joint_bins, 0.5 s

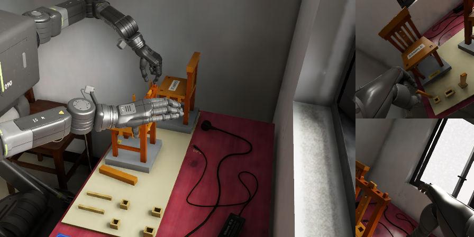R joints 102 50 -101 111 11 -28 98, 594 -77 246, 49 48 -73, 72 24 65, 96, tips 15 -29 113, 21 122 113, 4 123 114, -13 123 111, -28 118 91. L joints 87 85 -81 126 62 -63 49, 435 348 133, -1 0 -100, -100 -1 1, 8, tips 15 -30 125, 16 -63 125, 6 -44 74, -10 -40 66, -22 -39 60. Torso joints 222. Base. Camera 830 -885 841, -18 80 -57, 97 25 5

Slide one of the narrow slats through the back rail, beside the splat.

128 128 128 128 128 128 128 255 128 128 128 128 128 128 128 128 128 128 128 128 128 128 128 126 128 127 128 125 130 129 10 128 123 128 129 132 128 128 128 128 128 128 128 128 128 128 128 128 128 128
